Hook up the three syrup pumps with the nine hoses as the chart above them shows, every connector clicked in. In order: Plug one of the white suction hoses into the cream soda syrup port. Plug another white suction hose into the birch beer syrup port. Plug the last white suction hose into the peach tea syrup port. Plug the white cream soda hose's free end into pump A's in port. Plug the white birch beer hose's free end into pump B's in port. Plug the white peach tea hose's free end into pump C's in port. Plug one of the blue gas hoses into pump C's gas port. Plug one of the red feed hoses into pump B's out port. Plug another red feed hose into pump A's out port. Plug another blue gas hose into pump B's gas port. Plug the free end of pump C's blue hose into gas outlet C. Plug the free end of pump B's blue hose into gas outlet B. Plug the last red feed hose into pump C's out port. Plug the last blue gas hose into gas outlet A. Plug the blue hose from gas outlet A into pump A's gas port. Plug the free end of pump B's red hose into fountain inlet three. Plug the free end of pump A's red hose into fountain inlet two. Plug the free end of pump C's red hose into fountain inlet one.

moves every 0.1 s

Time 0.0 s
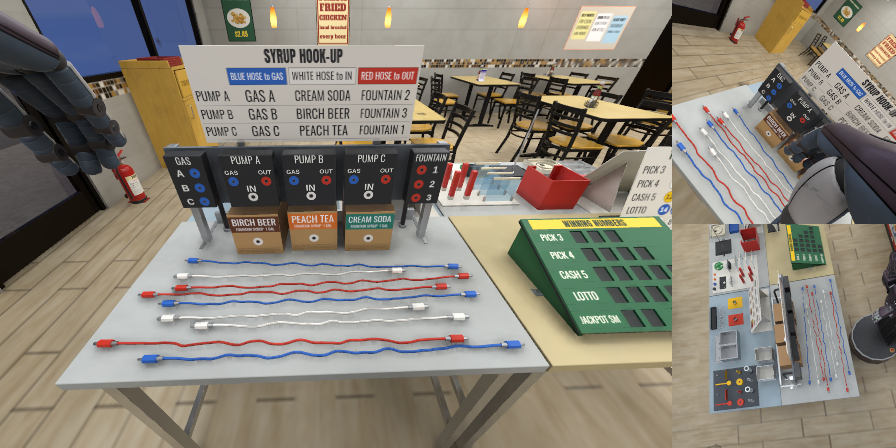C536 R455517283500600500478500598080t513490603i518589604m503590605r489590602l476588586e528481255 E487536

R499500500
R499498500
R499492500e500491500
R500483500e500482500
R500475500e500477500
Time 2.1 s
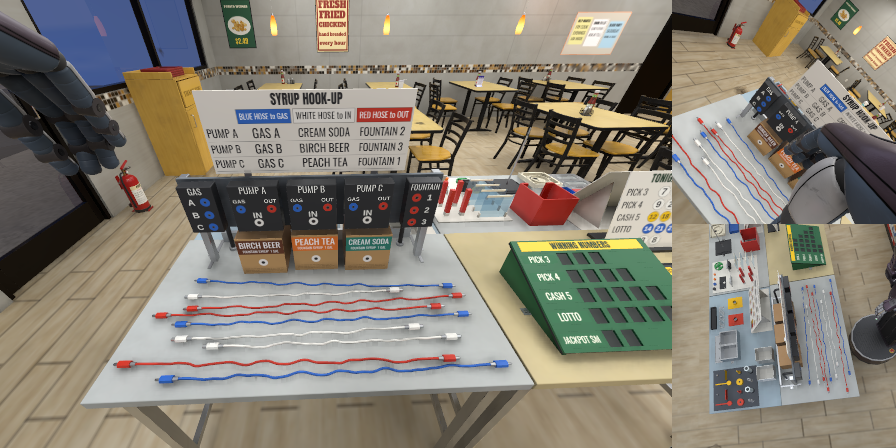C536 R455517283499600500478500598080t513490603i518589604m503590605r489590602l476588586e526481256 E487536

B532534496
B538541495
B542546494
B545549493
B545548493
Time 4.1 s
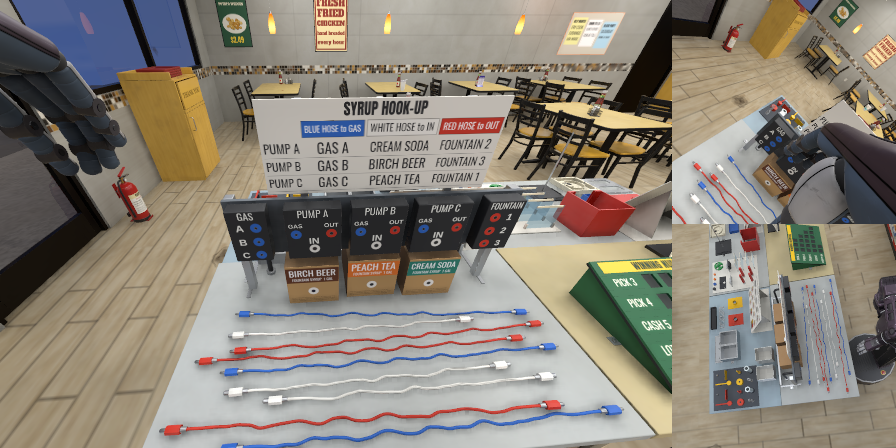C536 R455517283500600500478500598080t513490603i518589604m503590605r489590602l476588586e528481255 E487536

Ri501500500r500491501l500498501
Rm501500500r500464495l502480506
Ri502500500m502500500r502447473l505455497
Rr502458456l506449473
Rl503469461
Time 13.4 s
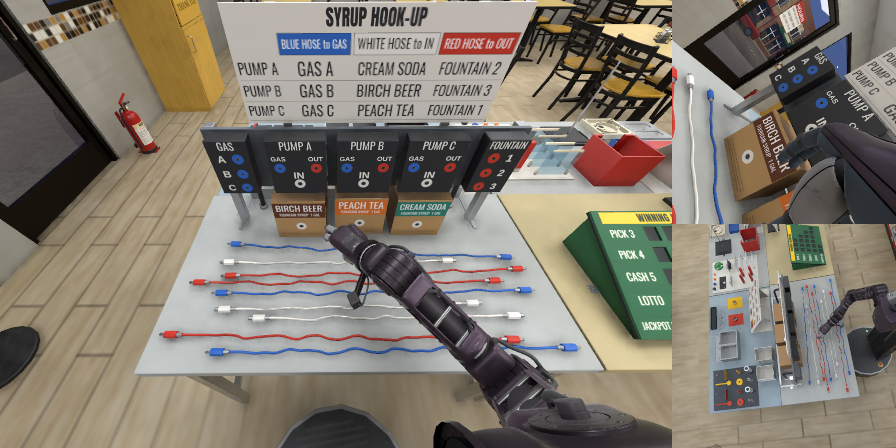C549 R506622338494588548434461564063t513501604i520575605m505578605r491534556l482532550e572617266 E491549

R557523504497515496500t500511500m500488500
R561522501497516496500t500506500i500495500m500495500
R562519497497516496500t500506500i500496500m500495500
R564517494496516496500t500504500i500499500
R563514490496516496500t501517498i499493499m500491498r500500498l500500498
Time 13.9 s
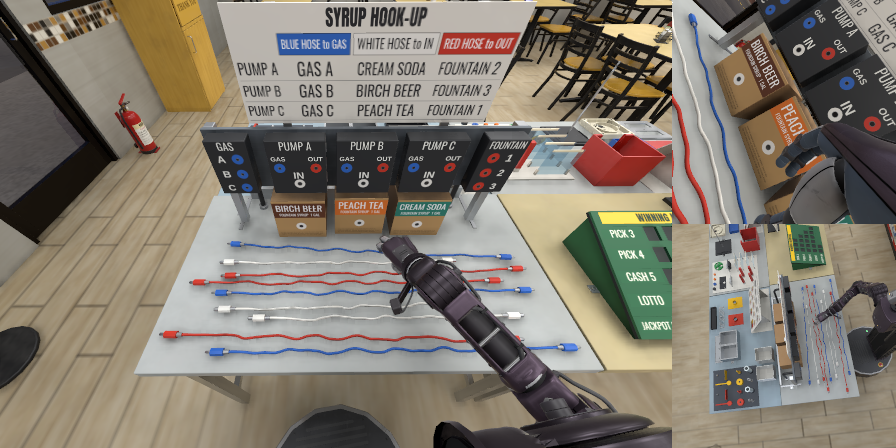C549 R538632337511590541452469582044t513512604i520569606m505568605r491534556l482532550e586613252 E491549

R563512487497517496500t500505500i500497500m500497500r500500499l500500499
R563509483497517495500t500497500i500499500m500501500
R562506480496517495500i501502500r500500501l500500501
R561505476496518495500
R557506475496518496500i500501500
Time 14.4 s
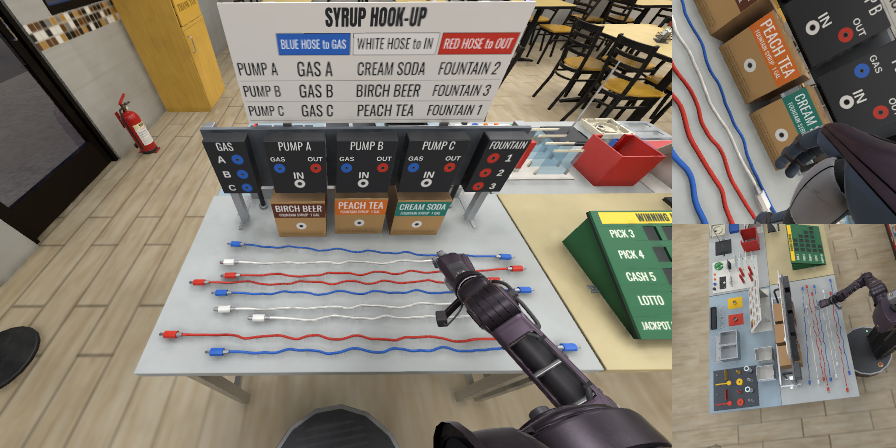C549 R570636327528591530476476594042t513512604i520567605m505567605r492533556l482533550e596605235 E491549

R547516475496519495500
R534526479495519495500
R518533488496515496500
R507532496498509498500
R500521501
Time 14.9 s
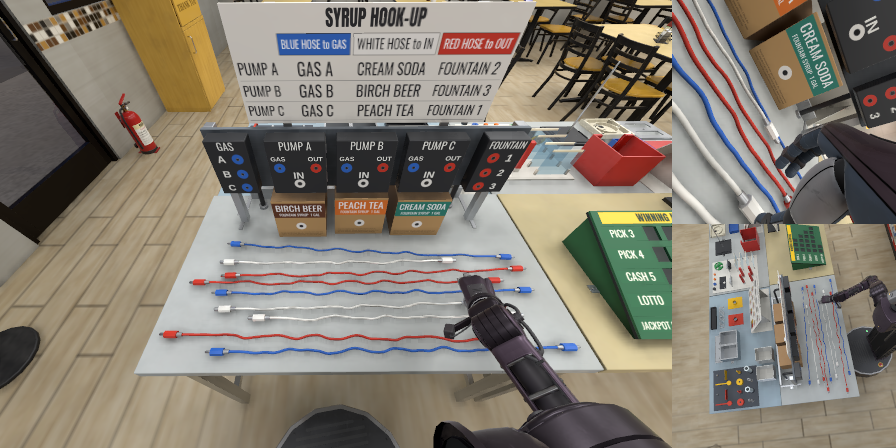C549 R583650320538591517498482598043t513512604i520567605m505567605r492533556l482533550e590609226 E491549

R499509501500501499500
hold
hold
hold
R500485500491500499500
R505471497483500498500
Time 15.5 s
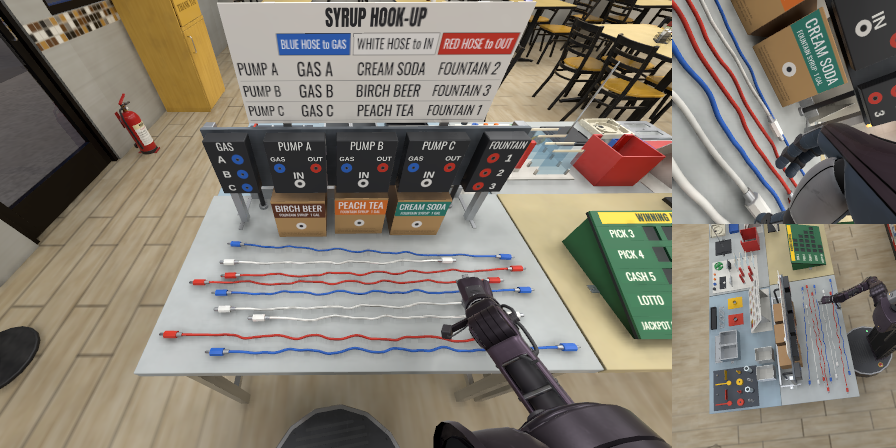C549 R583650320539591516498483599043t513512604i520567605m505567605r492533556l482533550e590609228 E491549

R518467484481500497500
R532473469486500498500
R540479460497500500500
R541482458508500501500
R534485462516500502500
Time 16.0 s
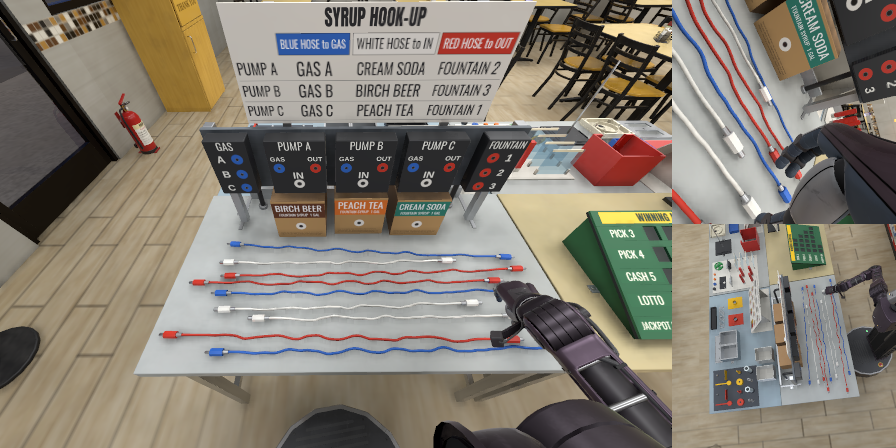C549 R599636305540592502497499600043t513512604i520567605m505567605r492533556l482533550e600593217 E491549

R525488470517500502500e475491441
R515493483512500501500e480497465
hold
R501499501
hold
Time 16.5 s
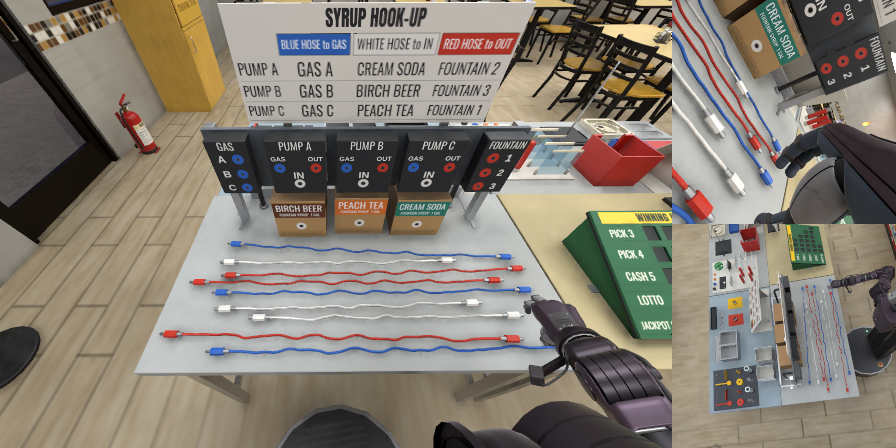C549 R606633298538591517497482598043t513512604i520567605m505567605r492533556l482533550e594590201 E491549

hold
hold
R491503509
R483507519
R474508528
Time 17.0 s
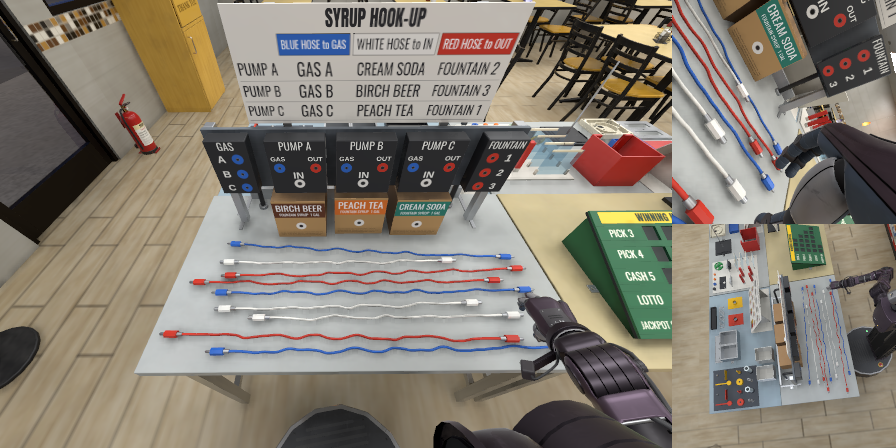C549 R603634301538591517497482598043t513512604i520567605m505567605r492533556l482533550e593594205 E491549

R467509532
R461509534
R459512534
R466519529
R476526522500500500500
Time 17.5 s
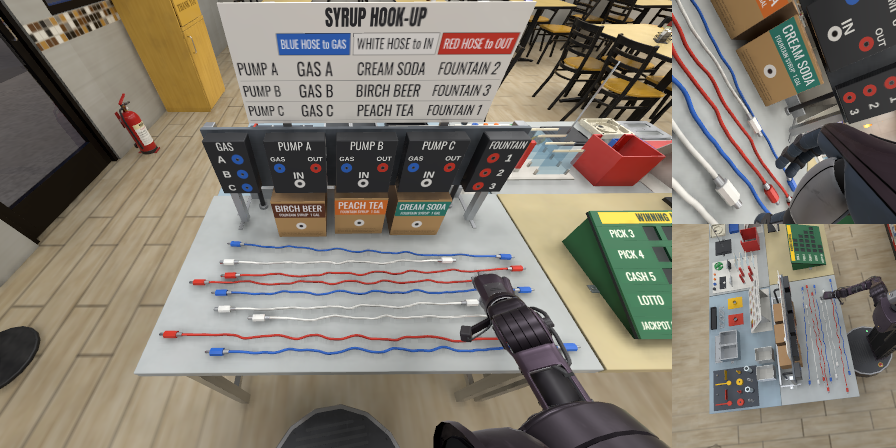C549 R586640317538591517498482598043t513512604i520567605m505567605r492533556l482533550e586610222 E491549

R488529512
R497525505
R500516500
hold
hold
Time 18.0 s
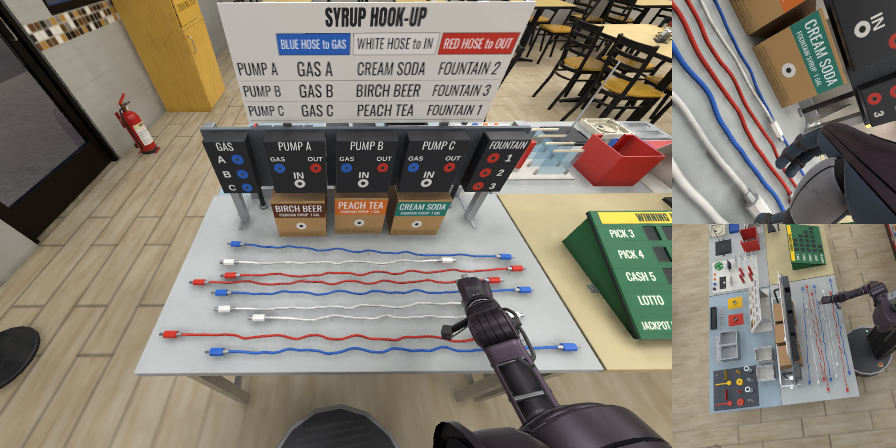C549 R583651320538591517498483598043t513512604i520567605m505567605r492533556l482533550e581615224 E491549

hold
hold
hold
R500499501
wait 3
R501485499
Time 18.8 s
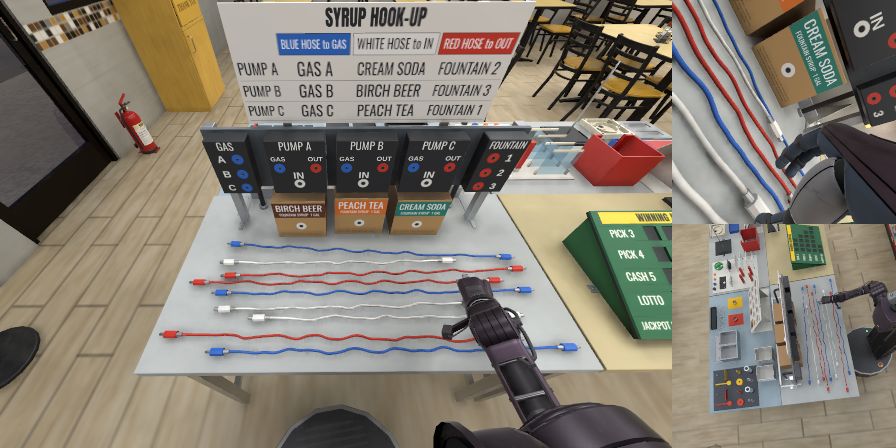C549 R583650320538591517498482598043t513512604i520567605m505567605r492533556l482533550e581615224 E491549

R505472495
R518468482
R532474467
R541479459
R541483460
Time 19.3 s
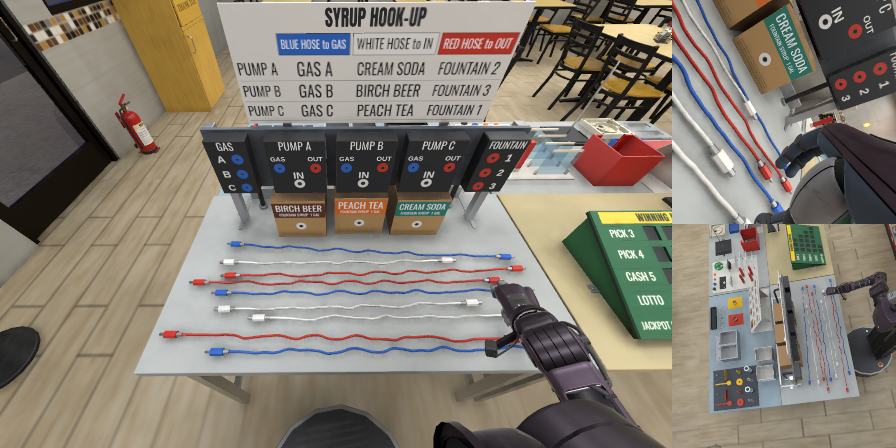C549 R595638309538591517497482598043t513512604i520567605m505567605r492533556l482533550e591602213 E491549

R534486466
R524489476
R513493487e499489486
Re497498495
hold
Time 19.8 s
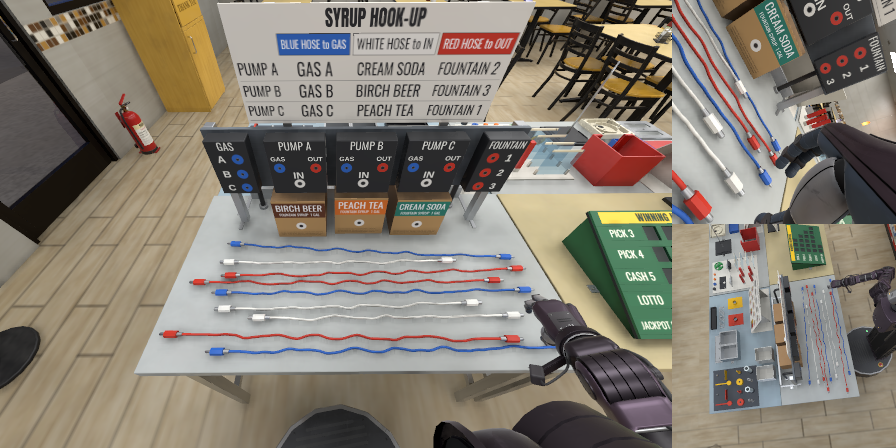C549 R606633298538591517498482598043t513512604i520567605m505567605r492533556l482533550e593592201 E491549

hold
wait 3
R498501500
hold
hold
hold
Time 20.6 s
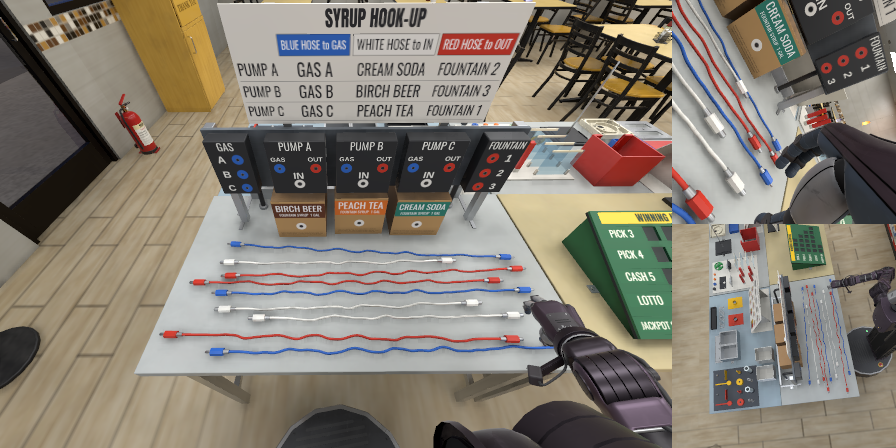C549 R606633298538591517498482598043t513512604i520567605m505567605r492533556l482533550e592592201 E491549

R492503510
R483506519
R473508528
R466508532
R461509535
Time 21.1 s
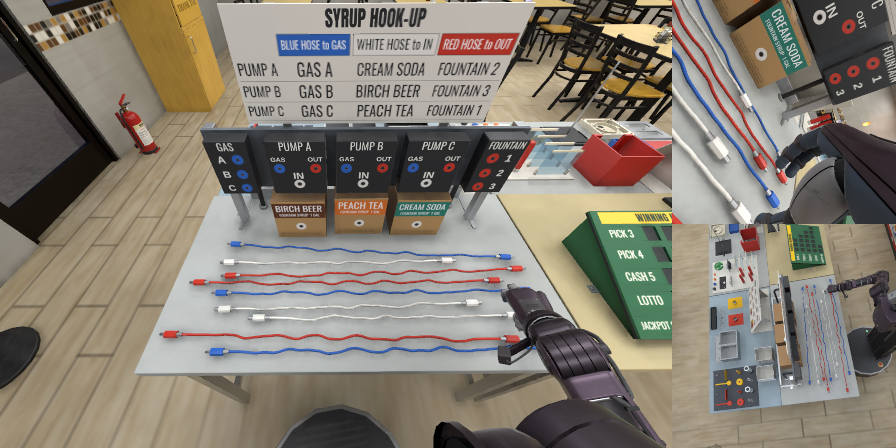C549 R598636306538591517498482598043t513512604i520567605m505567605r492533556l482533550e590602211 E491549

R459512534
R466519529
R477526521
R489529512
R497525505
